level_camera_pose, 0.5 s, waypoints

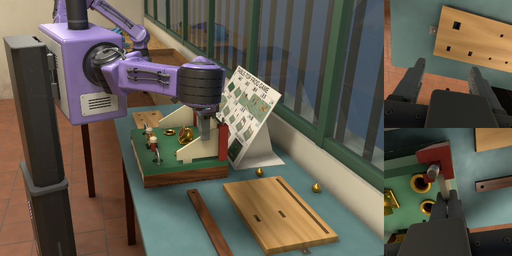R 41 495 1131, 3 100 1, 26 0 -96, 7. L -223 482 1689, 0 100 0, 32 0 -95, 69. Base. Camera 653, 0 38 92, 100 0 0
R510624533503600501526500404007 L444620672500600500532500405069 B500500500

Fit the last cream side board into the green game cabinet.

R510627533503600501526500404000
